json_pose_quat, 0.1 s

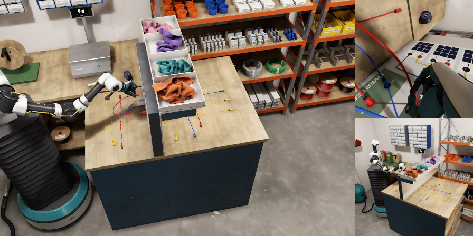R 694 -362 204, 55 -49 -67, 45 86 -26, 2, tips 19 34 107, 19 57 109, 6 45 62, -10 43 56, -22 42 51. Base. Camera -52 -1787 1691, 41 54 -73, 78 -62 -3
{"arm": {"position": [0.694, -0.362, 0.204], "rotation": [0.347, 0.167, 0.899, -0.210], "gripper": 0.002, "thumb": [0.019, 0.034, 0.107], "index": [0.019, 0.057, 0.109], "middle": [0.006, 0.045, 0.062], "ring": [-0.010, 0.043, 0.056], "little": [-0.022, 0.042, 0.051]}, "base": [0.000, 0.000, 0.000]}

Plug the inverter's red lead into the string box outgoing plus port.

{"arm": {"position": [0.701, -0.365, 0.206], "rotation": [0.350, 0.151, 0.902, -0.204], "gripper": 0.001, "thumb": [0.020, 0.049, 0.099], "index": [0.021, 0.043, 0.100], "middle": [0.006, 0.046, 0.062], "ring": [-0.010, 0.044, 0.056], "little": [-0.022, 0.042, 0.050]}}
